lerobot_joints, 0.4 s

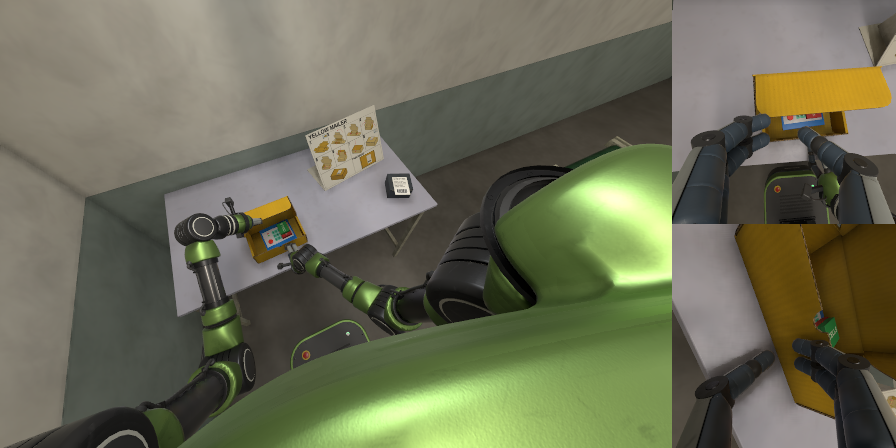R joints -28 0 75 9 -58 26, 534 -2 39, 79 16 -60, 62 -20 76, 20, tips 0 -19 145, 12 18 146, -12 18 147. L joints -6 6 111 41 -89 87, 580 96 281, 49 -6 -87, -14 -99 0, 30, tips 0 24 146, 12 -23 147, -12 -23 147. Torso joints 763. Base. Camera 94 -28 972, 45 -21 -87, -42 -91 0
{"right_j1.pos": -27.7, "right_j2.pos": 0.4, "right_j3.pos": 74.8, "right_j4.pos": 8.7, "right_j5.pos": -57.8, "right_j6.pos": 25.5, "right_grip.pos": 16, "right_thumb_x.pos": 0.0, "right_thumb_y.pos": -19.1, "right_thumb_z.pos": 145.5, "right_index_x.pos": 11.5, "right_index_y.pos": 17.6, "right_index_z.pos": 146.3, "right_middle_x.pos": -11.5, "right_middle_y.pos": 18.2, "right_middle_z.pos": 147.1, "left_j1.pos": -5.8, "left_j2.pos": 6.1, "left_j3.pos": 110.7, "left_j4.pos": 40.8, "left_j5.pos": -89.2, "left_j6.pos": 86.8, "left_grip.pos": 24, "left_thumb_x.pos": 0.0, "left_thumb_y.pos": 23.9, "left_thumb_z.pos": 145.6, "left_index_x.pos": 11.5, "left_index_y.pos": -22.9, "left_index_z.pos": 146.5, "left_middle_x.pos": -11.5, "left_middle_y.pos": -22.7, "left_middle_z.pos": 146.5, "t1.pos": 762.7, "forward.pos": 0.0, "left.pos": 0.0, "turn_left.pos": 0.0}

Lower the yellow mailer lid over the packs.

{"right_j1.pos": -27.7, "right_j2.pos": 0.3, "right_j3.pos": 74.9, "right_j4.pos": 8.7, "right_j5.pos": -57.8, "right_j6.pos": 25.5, "right_grip.pos": 16, "right_thumb_x.pos": 0.0, "right_thumb_y.pos": -19.0, "right_thumb_z.pos": 145.3, "right_index_x.pos": 11.5, "right_index_y.pos": 17.9, "right_index_z.pos": 146.4, "right_middle_x.pos": -11.5, "right_middle_y.pos": 18.0, "right_middle_z.pos": 147.1, "left_j1.pos": -13.3, "left_j2.pos": 22.6, "left_j3.pos": 87.6, "left_j4.pos": 34.1, "left_j5.pos": -78.0, "left_j6.pos": 95.6, "left_grip.pos": 24, "left_thumb_x.pos": 0.0, "left_thumb_y.pos": 24.0, "left_thumb_z.pos": 145.6, "left_index_x.pos": 11.5, "left_index_y.pos": -23.0, "left_index_z.pos": 146.5, "left_middle_x.pos": -11.5, "left_middle_y.pos": -22.8, "left_middle_z.pos": 146.5, "t1.pos": 762.7, "forward.pos": -0.1, "left.pos": 0.0, "turn_left.pos": 0.0}
